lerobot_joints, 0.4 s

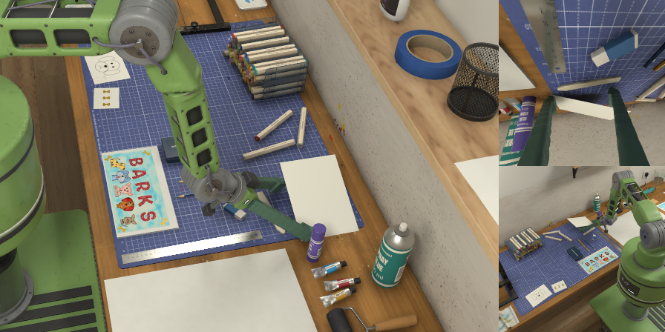R joints 109 75 94 -36 -41 11, -56 -738 24, 14 -75 -64, 99 15 4, 140. Torso joints 104. Camera -1093 -233 1306, 66 -24 -71, -27 -96 8
{"j1.pos": 109.0, "j2.pos": 75.1, "j3.pos": 93.6, "j4.pos": -35.6, "j5.pos": -40.6, "j6.pos": 11.4, "grip.pos": 100, "t1.pos": 104.0}

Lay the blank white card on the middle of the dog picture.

{"j1.pos": 105.2, "j2.pos": 75.5, "j3.pos": 93.9, "j4.pos": -21.0, "j5.pos": -40.2, "j6.pos": 9.6, "grip.pos": 84, "t1.pos": 103.9}
